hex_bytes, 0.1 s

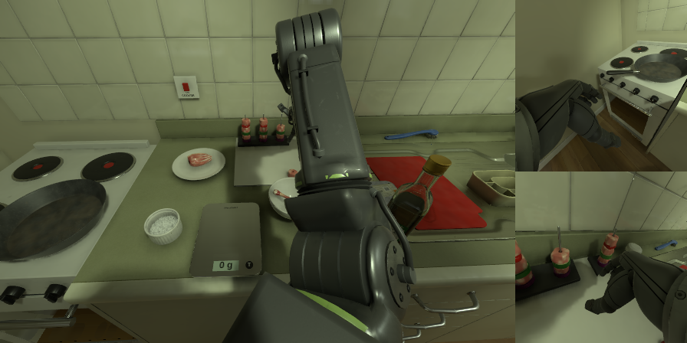R 146 413 703, -29 91 30, 72 0 70, 33, tips 12 8 104, 12 71 106, 6 36 60, -9 34 52, -18 33 47. L -501 288 -119, 17 88 44, 93 0 -37, 72, tips 13 3 104, 18 -82 105, 4 -82 105, -11 -82 102, -23 -83 89. Base. Head -58 40. Camera 498, 0 64 77, 100 0 0

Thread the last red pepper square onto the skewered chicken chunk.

6F87ED7B280080080096F8008008008008008008008008008008008008008008008008008008008008001A2800800800800800800800800800800800800800800800800800800800800
